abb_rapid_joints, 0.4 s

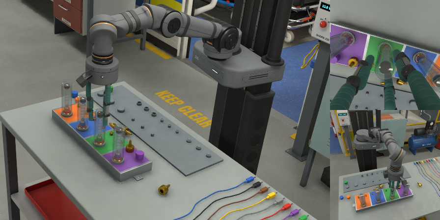R joints -47 37 63 34 -32 101 91, 664 204 143, 0 -1 -100, 93 -38 0, 44. Torso joints 771. Base. Camera 1232 1496 990, -46 -74 -50, -87 48 9
MoveAbsJ [-47.1,36.9,62.5,33.9,-31.5,101.1,91.2], vmax, fine, tool0;
g_MoveTo 43.6;
Set_torso [770.9];
Set_base [0.0,0.0,0.0];

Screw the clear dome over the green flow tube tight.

MoveAbsJ [-42.3,31.1,58.6,42.4,-28.7,95.0,44.2], vmax, fine, tool0;
Set_torso [772.0];
Set_base [0.0,0.1,0.0];
